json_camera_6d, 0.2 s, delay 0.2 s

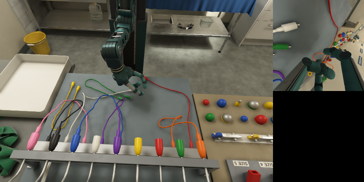R 23 -4 751, 72 59 37, 62 -29 -73, 35, tips 0 29 106, 21 12 152, -21 12 152. Base. Camera 1526, 3 -61 -79
{"arm": {"position": [0.023, -0.004, 0.751], "rotation": [0.320, -0.752, 0.576, 0.621, -0.292, -0.727], "gripper": 0.035, "thumb": [0.000, 0.029, 0.106], "index": [0.021, 0.012, 0.152], "middle": [-0.021, 0.012, 0.152]}, "base": [0.000, 0.000, 0.000]}

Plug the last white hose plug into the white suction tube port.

{"arm": {"position": [0.023, -0.005, 0.751], "rotation": [0.321, -0.751, 0.577, 0.621, -0.293, -0.727], "gripper": 0.035, "thumb": [0.000, 0.029, 0.106], "index": [0.021, 0.012, 0.152], "middle": [-0.021, 0.012, 0.152]}, "base": [-0.024, 0.000, 0.000]}
